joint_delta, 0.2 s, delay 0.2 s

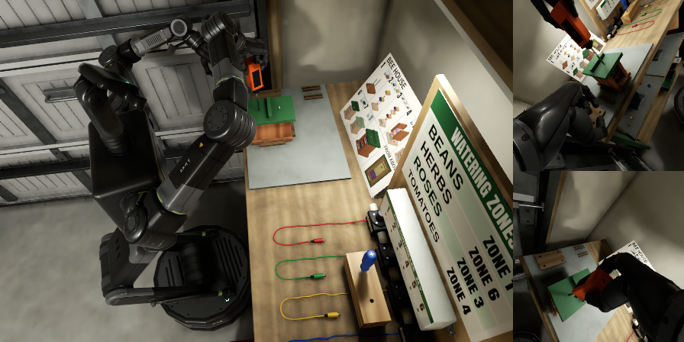R joints 126 -10 -86 67 -92 83 -118, 451 191 332, 0 0 -100, 95 30 0, 35, tips 22 19 124, 23 71 125, 5 69 125, -10 43 56, -22 42 51. L joints 119 98 -98 113 117 -71 -33, 353 391 186, 8 -9 -99, -66 74 -12, 10, tips 18 -29 106, 18 -64 108, 6 -43 74, -10 -40 66, -21 -39 59. Torso joints 286. Base. Camera 222 -675 1015, 12 57 -81, 94 -33 -9

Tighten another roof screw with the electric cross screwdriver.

R483538511515551424329485t500534489i499483495m500487495r500499501l501499501 L501500501500500499500501t500501500i500501500m500500499r500500500l500500500 B500500500
